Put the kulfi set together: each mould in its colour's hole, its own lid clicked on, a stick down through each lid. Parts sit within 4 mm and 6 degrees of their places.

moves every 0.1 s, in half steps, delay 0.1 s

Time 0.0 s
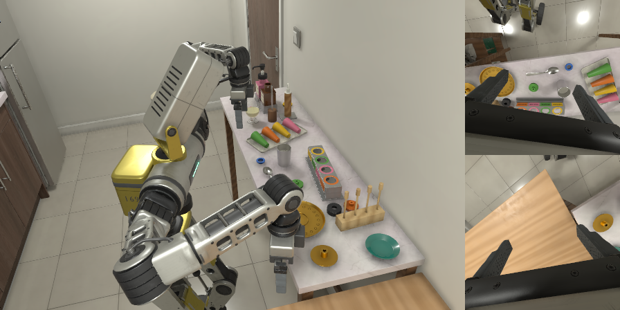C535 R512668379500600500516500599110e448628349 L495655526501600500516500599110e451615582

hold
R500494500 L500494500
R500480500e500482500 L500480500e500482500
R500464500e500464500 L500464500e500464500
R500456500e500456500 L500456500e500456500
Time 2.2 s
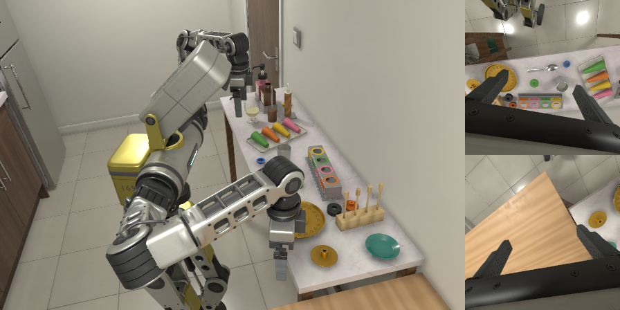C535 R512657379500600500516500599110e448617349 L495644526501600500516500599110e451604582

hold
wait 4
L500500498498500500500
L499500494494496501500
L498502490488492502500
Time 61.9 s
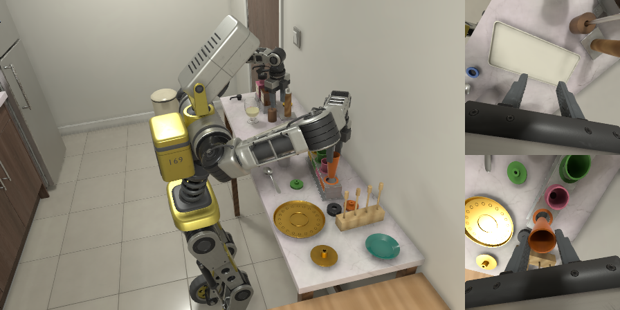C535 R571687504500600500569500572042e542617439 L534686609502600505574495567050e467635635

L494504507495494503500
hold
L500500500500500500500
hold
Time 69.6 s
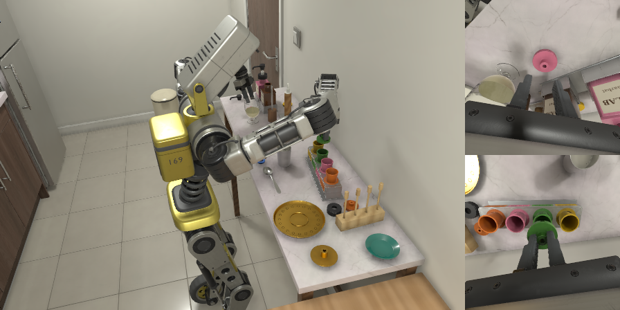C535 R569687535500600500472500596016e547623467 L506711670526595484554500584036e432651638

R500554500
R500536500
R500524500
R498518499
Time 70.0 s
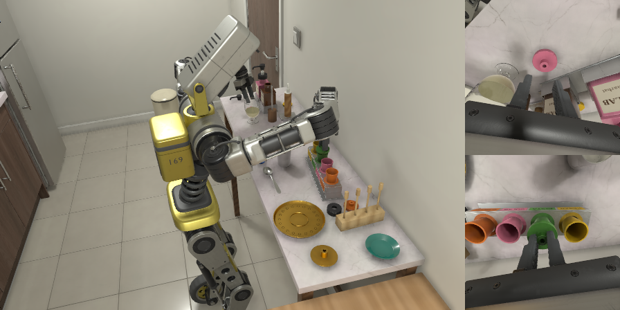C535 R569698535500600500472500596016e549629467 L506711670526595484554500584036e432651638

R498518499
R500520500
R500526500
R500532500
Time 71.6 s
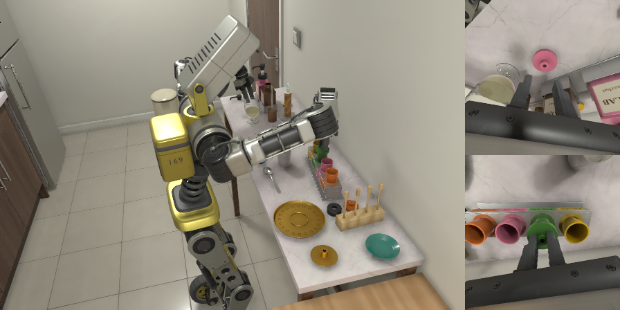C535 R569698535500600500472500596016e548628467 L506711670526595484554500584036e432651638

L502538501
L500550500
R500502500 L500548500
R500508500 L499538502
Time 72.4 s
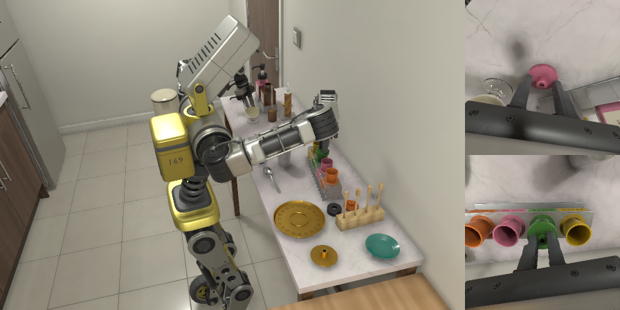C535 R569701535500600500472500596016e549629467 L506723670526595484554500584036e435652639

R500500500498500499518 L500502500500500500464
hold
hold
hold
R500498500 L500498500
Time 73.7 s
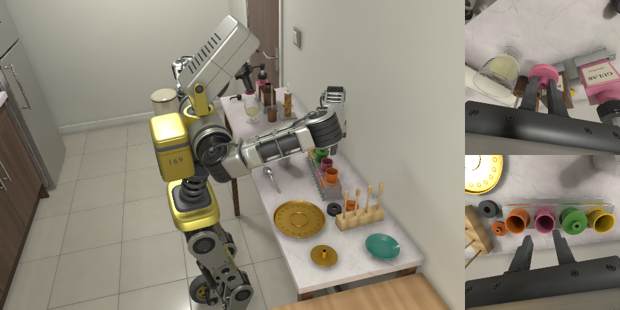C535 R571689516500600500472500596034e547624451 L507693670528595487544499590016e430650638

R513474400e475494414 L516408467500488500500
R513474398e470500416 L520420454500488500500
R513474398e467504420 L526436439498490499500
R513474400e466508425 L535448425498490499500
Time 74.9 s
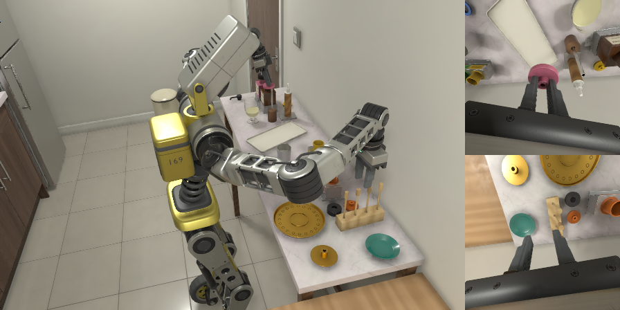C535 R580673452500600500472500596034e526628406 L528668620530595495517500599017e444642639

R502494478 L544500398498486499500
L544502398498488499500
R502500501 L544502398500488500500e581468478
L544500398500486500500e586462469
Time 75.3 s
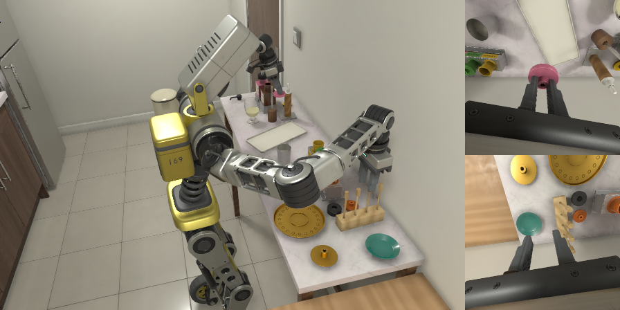C535 R580671448500600500472500596034e524629404 L537668598531595498508500600017e459636637

L544498398500486500500e588466461
L544500398498486499500e587466452
L544506398498486499500
L542508400500488500500
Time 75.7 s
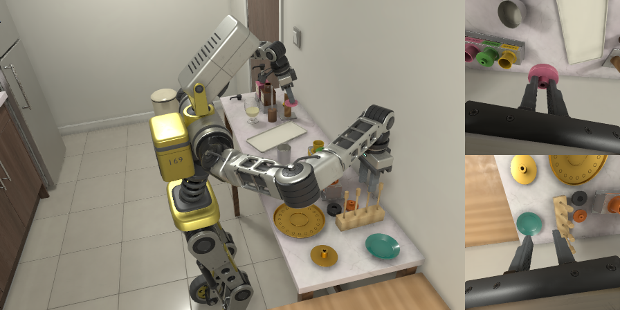C535 R580672448500600500472500596034e524629404 L547668576531595501497500600016e479628629

L542514400500488500500
L544516400498486499500
L544520400499486498500e572490419
L542524400501488498500e565490413
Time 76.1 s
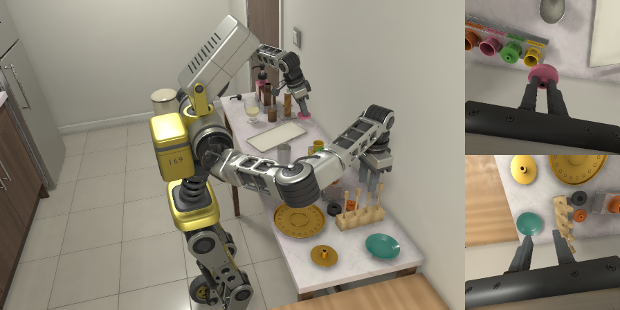C535 R580671448500600500472500596034e524629404 L556671554530595504487500599016e497625614

L541528402500488500500e560498407
L541532404500488500500e555508406
L540534405499488498500e546514405
L538534413499488498500e537516411
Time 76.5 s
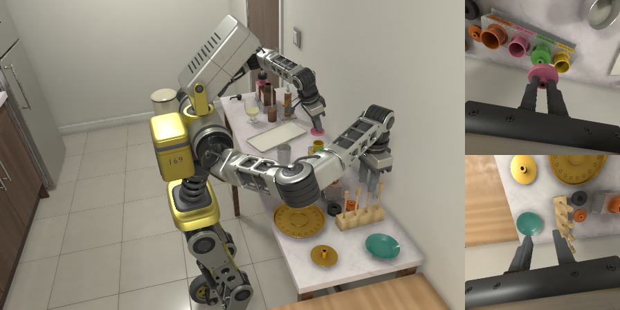C535 R580672448500600500472500596034e524629404 L565677533530595507478499598016e510624594

L528526433500490500500
L519518456500494500500
L510508480
hold
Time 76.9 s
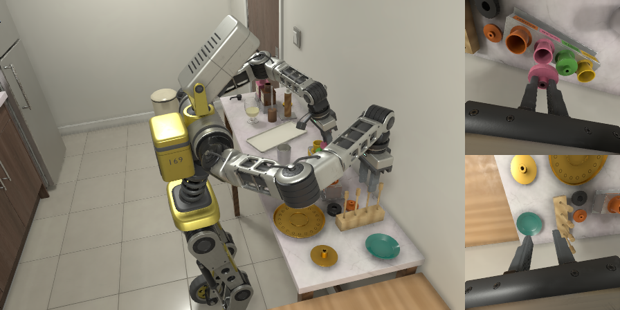C535 R580672448500600500472500596034e524629404 L570683520530595509472500596016e516627577

hold
hold
L500520500
L502540499
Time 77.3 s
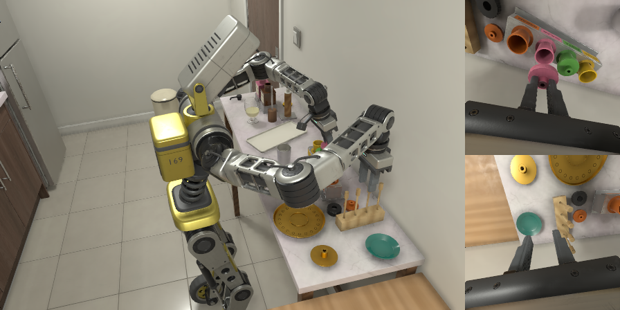C535 R580671448500600500472500596034e524629404 L570683519530595509472500596016e517628577

L502558499
L501564498
L498552499
L500536500
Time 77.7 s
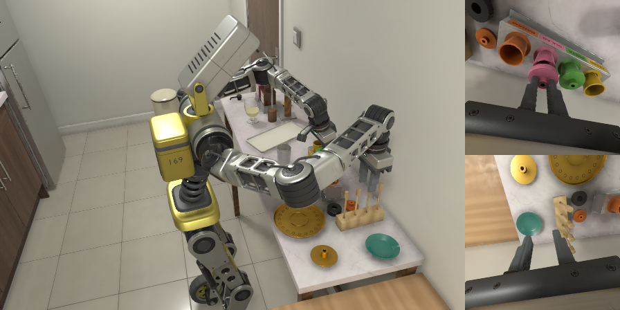C535 R580672448500600500472500596034e524629404 L571695519530595509472500596016e518634577

L500524500
L500518500
L502516501e501502498
L502520501
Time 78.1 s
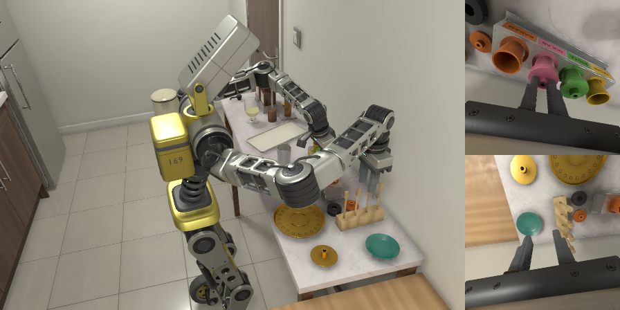C535 R580671448500600500472500596034e524629404 L571699519530595509472500596016e519637577

L504528501
L503534503
L503534503
L501532502
L499522502
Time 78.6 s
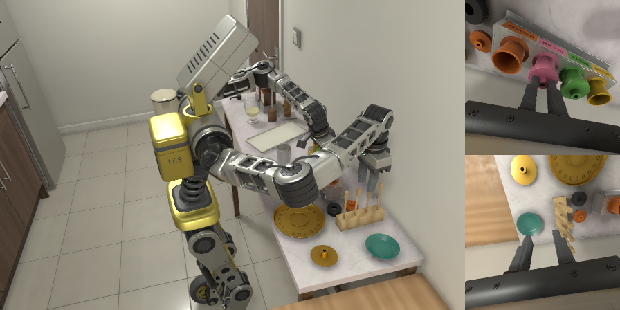C535 R580671448501600500472500596034e524629404 L571700519531595509472500596017e519637576

L498508501
L498496501
L498486501
hold
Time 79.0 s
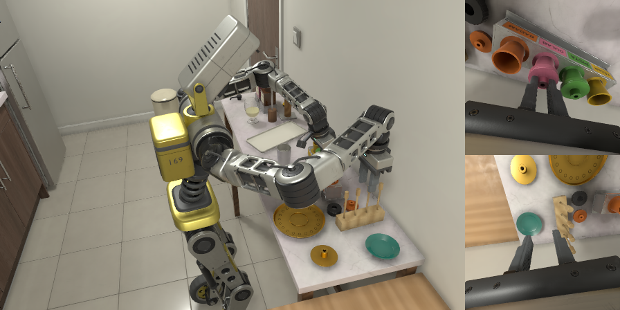C535 R580672448500600500472500596034e524629404 L571699519530595509472500596017e519636577

L500492500
hold
hold
hold
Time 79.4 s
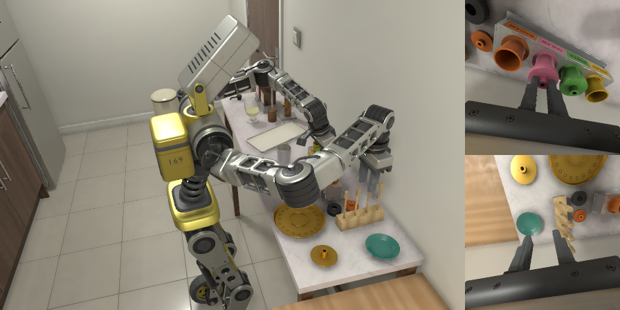C535 R580671448500600500472500596034e524629404 L571698519530595509472500596017e519636577

L500508500
L500516500500500500517
L500514500
hold
hold
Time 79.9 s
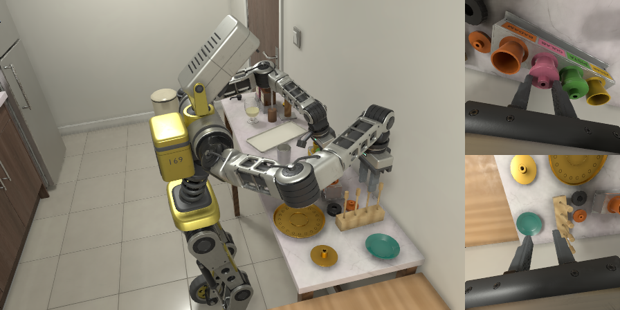C535 R580671448500600500472500596034e524629404 L571700519530595509472500596034e519637577

L500500500
L499484502
L496468507499500502500
L483464528498500506500e489476530
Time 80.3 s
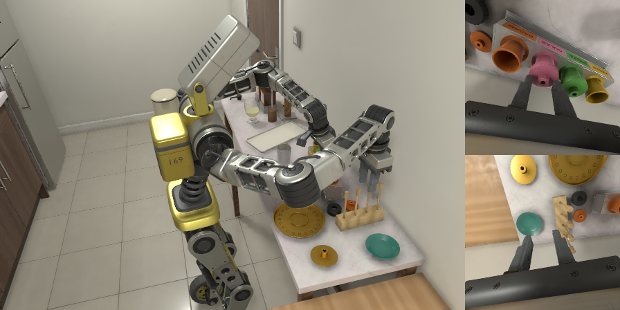C535 R580672448500600500472500596034e524629404 L571697520530595509472500596034e519636577

L471470556497500510500e481476559
L460478580496500513500e472482581
L452484592496500515500
L449488597496500515500
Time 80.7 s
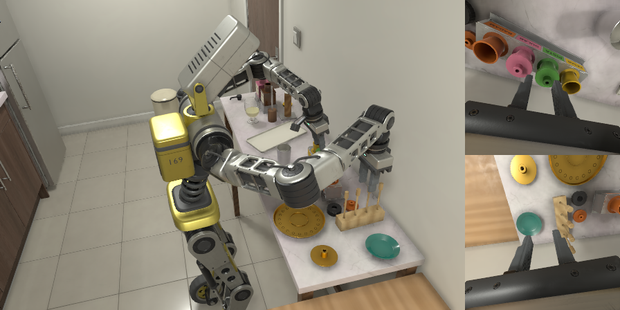C535 R580672448500600500472500596034e524629404 L562691535521598506472500596034e513631593

L450488598495500517500
L450488598495500517500
L449488597495500517500e442500577
L450490594497500516500e440498568
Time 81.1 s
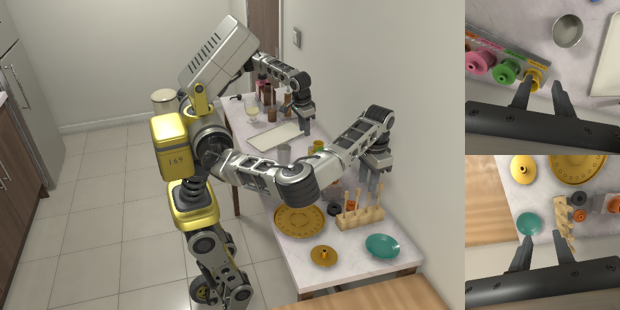C535 R580672448500600500472500596034e524629404 L553689554511599502472501596034e505632608

L454490587498500514500
L466492567499500512500
L478494546497498510500
L489496522
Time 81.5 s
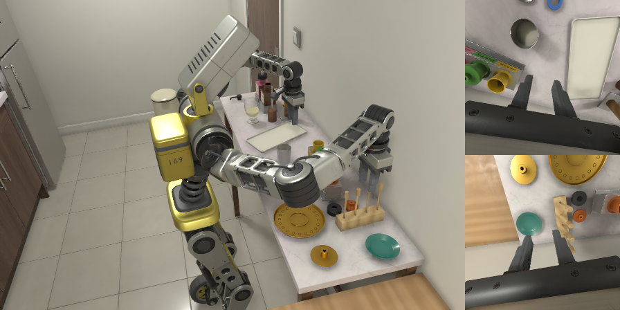C535 R580671448500600500472500596034e524629404 L544687570502600500472500596034e493633621

hold
L500500500
hold
B501500499
B510500492
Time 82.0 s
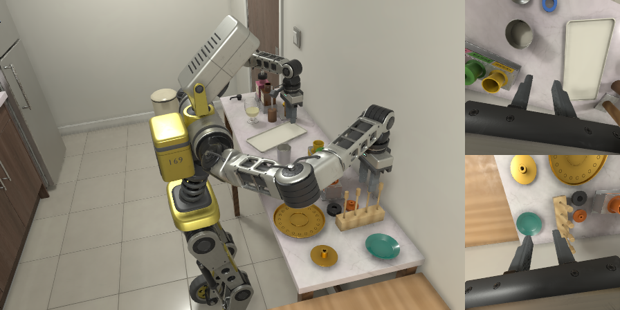C535 R580671448500600500472500596034e524629404 L544686572500600500472500596034e491633622

B524500479
R504502499 B537499468
B542498464
R500502498 B536499470
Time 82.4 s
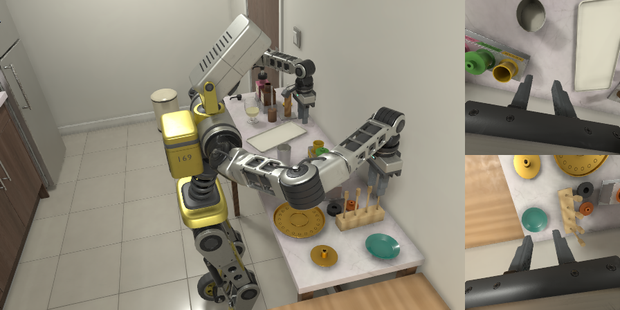C535 R588672440500600500480500598034e528629401 L562687568500600500479500598034e513633622

B520500483
R496498501
hold
hold
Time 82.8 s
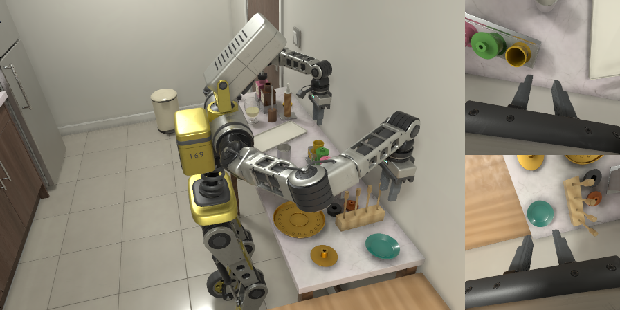C535 R591672438500600500483500599034e530629400 L569687566500600500483500598034e523633621

L502502500
R502500500
hold
hold
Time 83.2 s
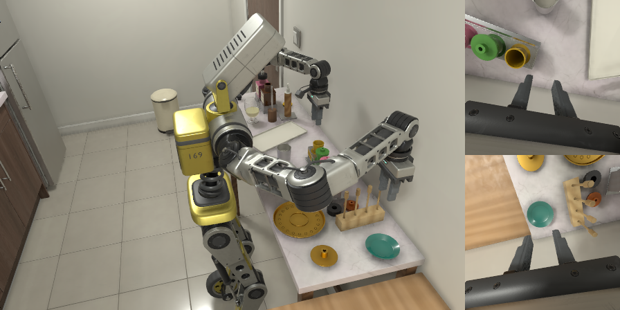C535 R591672438500600500483500599034e530629401 L568687566500600500482500598034e521633621

hold
R499500520500502500500
R494500546500504498500
R491500574501506496500
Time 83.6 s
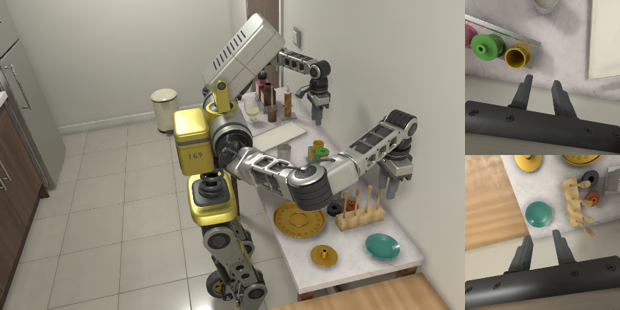C535 R590671441500600500484500599034e530629401 L568687566500600500482500598034e522633621

R488502591501508494500
R486506603501510494500e530474536
R486512605501510494500e533470542
R489524600501510494500e535478545
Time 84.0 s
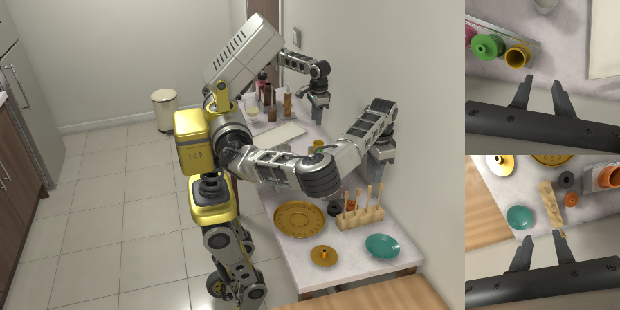C535 R588672460505600500490501600034e535625406 L568687566500600500482500598034e522633621

R488540589501508496500e535488543
R491556574501508496500
R494570558501508494500
R495584542501510494500
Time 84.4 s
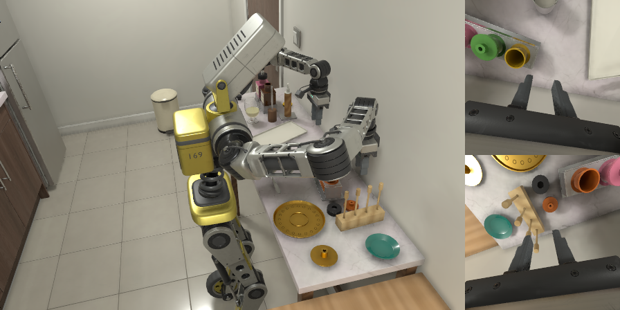C535 R586682478508600499497501600034e543622416 L568687566500600500482500598034e522633621

R497594528503510494500
R500598514503508494500e522530514
R501594506501508494500e518526511
R500572502501506496500
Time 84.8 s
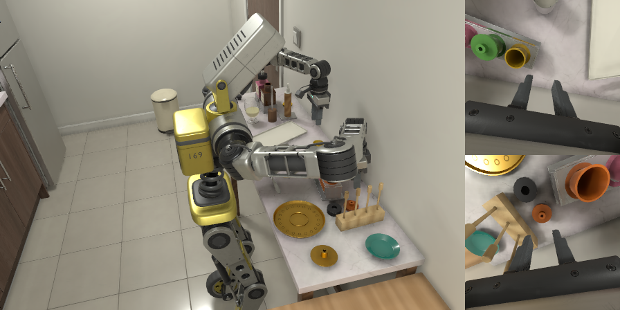C535 R585702484512599499504500600034e549627420 L568687566500600500482500598034e522633621

R500548500500504498500
R500524498
hold
hold
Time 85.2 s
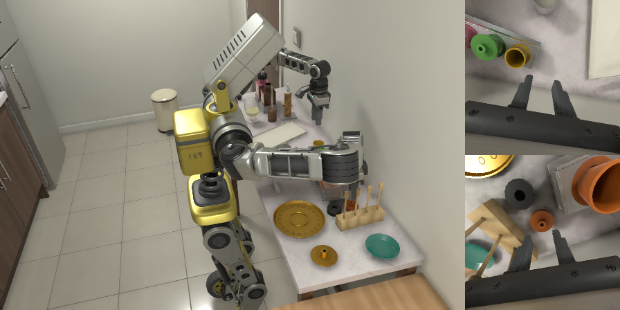C535 R585711484514599499506500600034e551631422 L568687566500600500482500598034e522633622

hold
hold
R502518500
R502538502
R500550502
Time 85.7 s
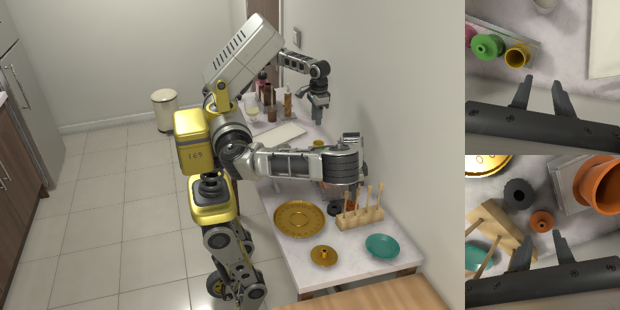C535 R585714484514599499506500600034e552632422 L568687566500600500482500598034e522633622

R500548502
R500538500
R500526498
R500512500
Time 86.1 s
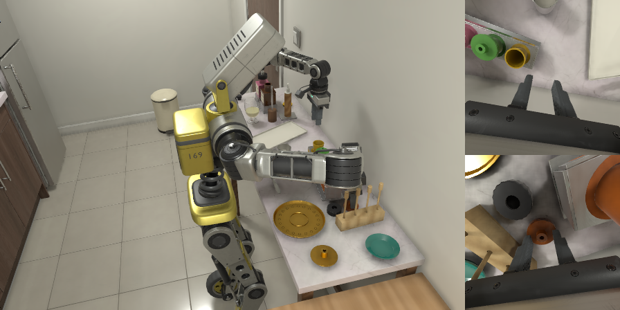C535 R585723484513599499506500600034e554637424 L568687566500600500482500598034e522633622

R500504500
hold
R500500500500500500466
hold
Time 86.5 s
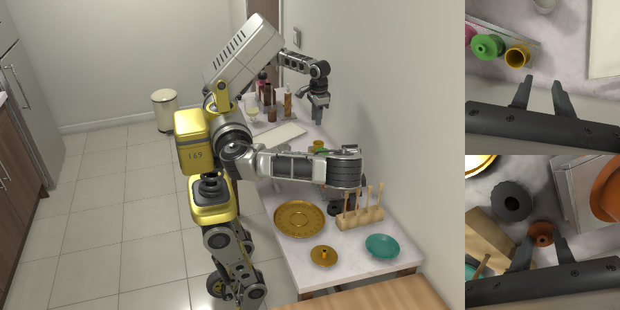C535 R585724484514599499506500600034e554637424 L568687566500600500482500598034e522633622

hold
hold
R500496500 L500498502500500500503
R500478500500502500500 L497486516500498500500
R500454502500506500500e491472494 L496472532500496500500
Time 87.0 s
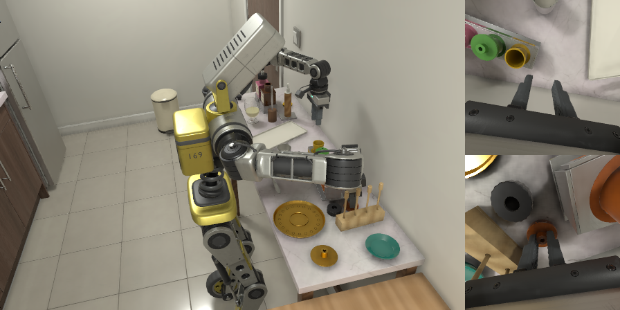C535 R585724484513599499506500600016e554637424 L568687566500600500482500598037e521633622

R495426503500510500500e487460496 L493454554500494500500
R493406507500514500500e483454495 L492442572500490500500
R492394513500516500500 L491440584500490498500
R487394518500516500500 L491444588500490498500
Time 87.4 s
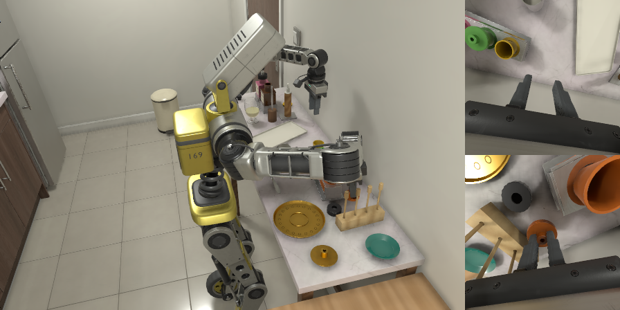C535 R584706485514599498515500599016e550627423 L567676579500600500477500597037e512631629

R478404531500516500500 L490450592502488500500
R470416545500516500500 L489456596502488500500
R459438560498516500500e504454549 L489466600500490500500e455498523
R454460567500516502500e506458558 L488474603500490500500
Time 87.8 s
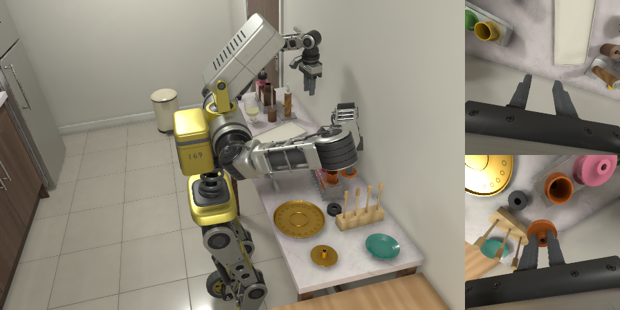C535 R579686493514599497527499596016e549618429 L564665599501600500469500595037e502630634

R459482558500512502500 L488480603502490500500
R473494540500508500500 L488488603502490500500
R486500520 L488496603502488498500
L488506603502488498500
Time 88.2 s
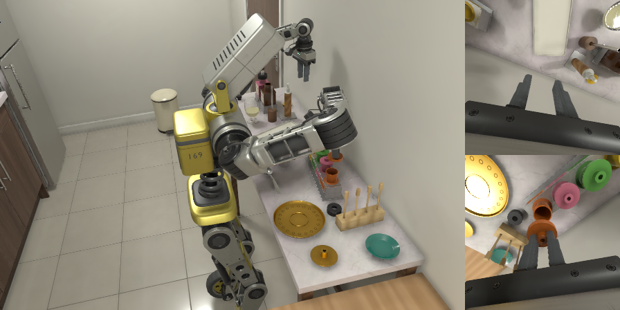C535 R572683503513599495534501594016e550614436 L562662619501600500463500593037e496632637

L488518603502490500500
L488528602502490500500e480510509
L489540596500490498500
L490548590500490498500
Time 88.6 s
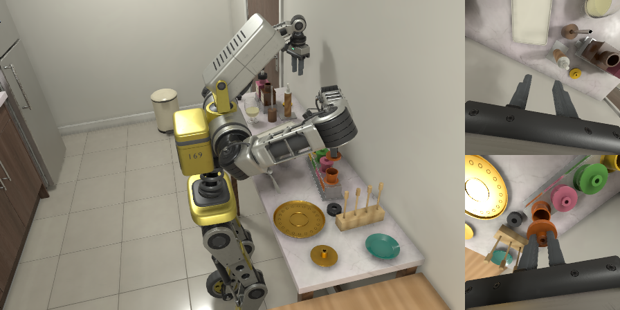C535 R571683504513599495534500594016e551614437 L560665641501600501455500589037e491635640

L489562585502488500500
L492572578502488498500
L492580568502490498500
L494584560502490498500
